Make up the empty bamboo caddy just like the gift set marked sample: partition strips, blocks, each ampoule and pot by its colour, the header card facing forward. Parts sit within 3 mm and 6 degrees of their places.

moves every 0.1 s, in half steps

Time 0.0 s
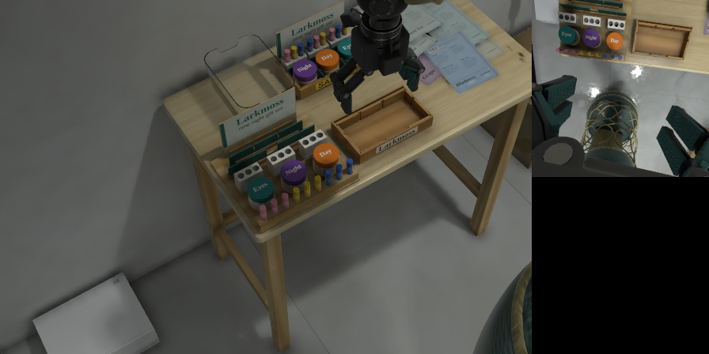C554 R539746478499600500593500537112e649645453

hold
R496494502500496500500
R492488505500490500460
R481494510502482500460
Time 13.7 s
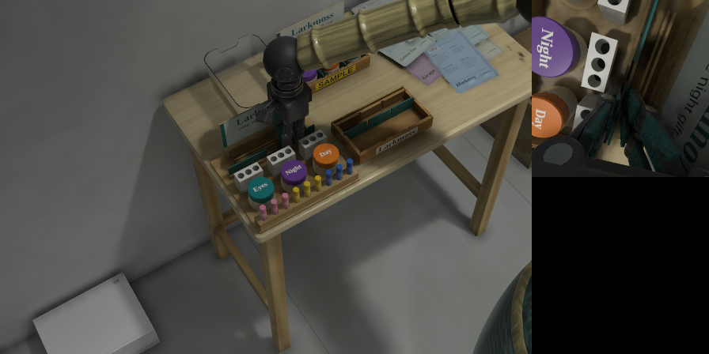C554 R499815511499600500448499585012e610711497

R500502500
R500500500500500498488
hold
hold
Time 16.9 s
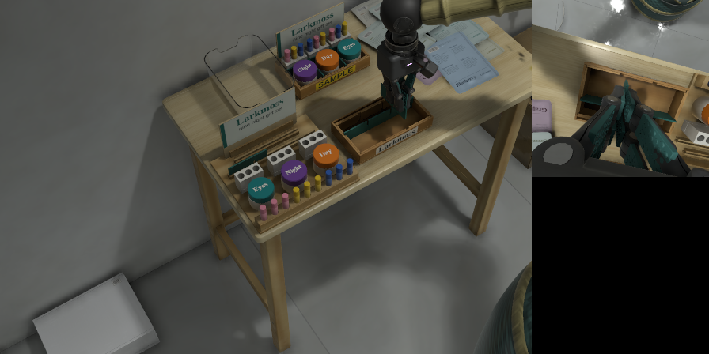C554 R558802523503600494413500450002e670716509

R508512501500490498500
R502506502
R500502500
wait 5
R498498498
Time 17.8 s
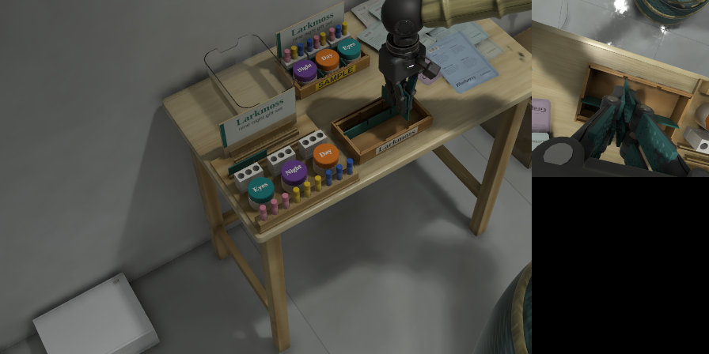C554 R558804523504600494415500448002e671717509

hold
hold
hold
R502508500
R502516498
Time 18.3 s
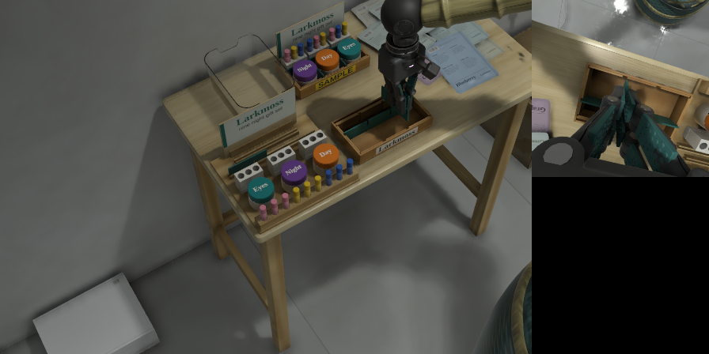C554 R558804523504600494415500448002e671717509

R502518498500502500500
R500514498
R500510498
R498510500e502514504
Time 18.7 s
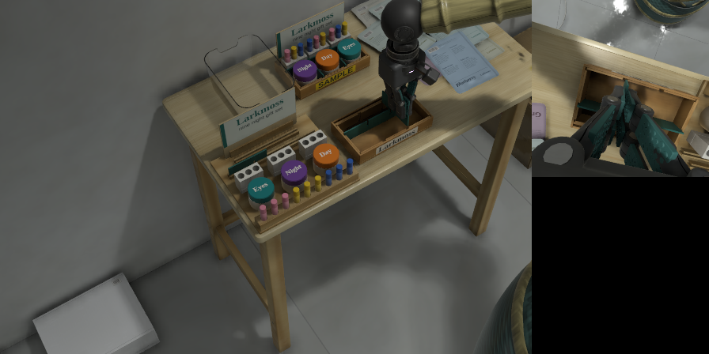C554 R558807523504600494414500449002e670718509

R498508500e502514504
R498506502e500508502
R500506500500500502500e502500500
R500508498502500502500e504500500
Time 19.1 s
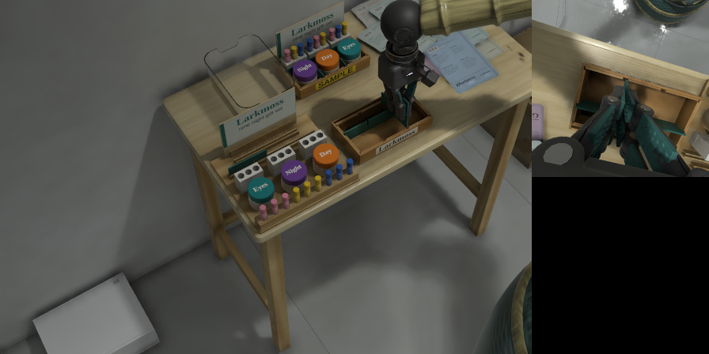C554 R558809523503600494414500449002e671720510

R500508496507500505500
R501510494511500507500
R501512494509500505500
R500514496
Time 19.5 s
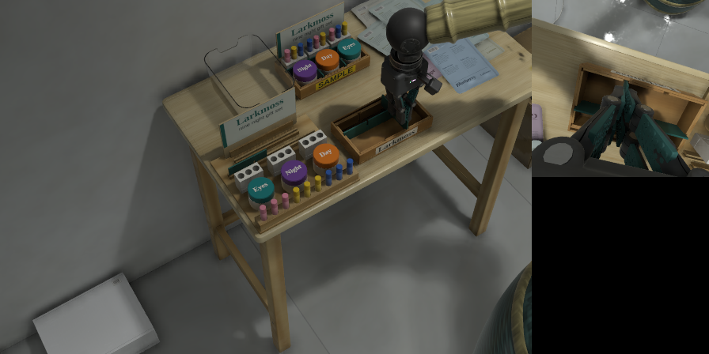C554 R559811522500600500414500448002e673719509

R498518498
R498520500
R500516500
R500508500
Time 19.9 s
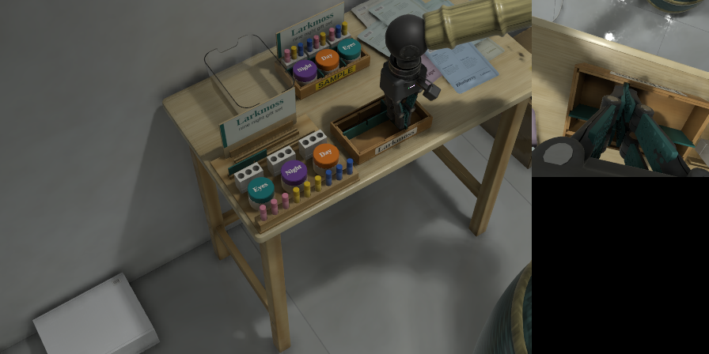C554 R558815522500600500414500448002e672721510

R500502500
hold
hold
R500502500500500500510
R500502500500500500506
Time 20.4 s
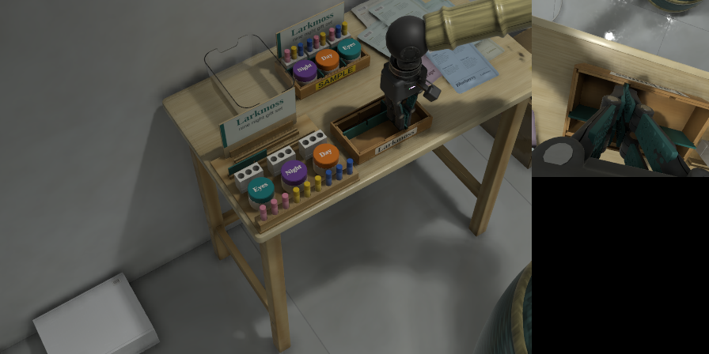C554 R558815522499600500414500448002e672721510

hold
hold
R500488498
R500474498
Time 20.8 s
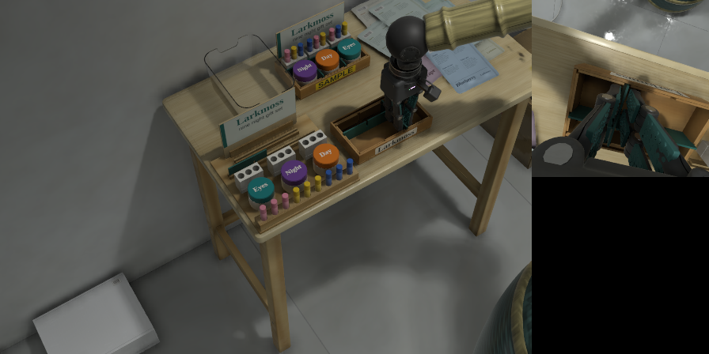C554 R559815522500600500414500448012e672720510

R490462497500508500500e496486496
R471460491500522500500e476482496
R452466485498530498500e455478496
R440476480500534498500e441482498
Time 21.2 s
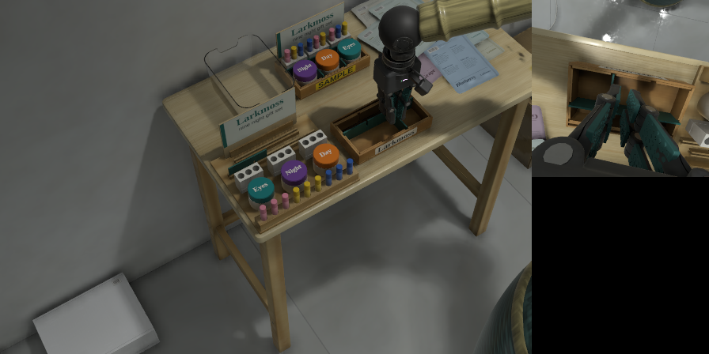C554 R553807520500600500408500460012e668716509

R429486477500536500500e429484497
R427496475500538500500e429490497
R427498477500538500500e429492495
R427498477500536500500e429492493
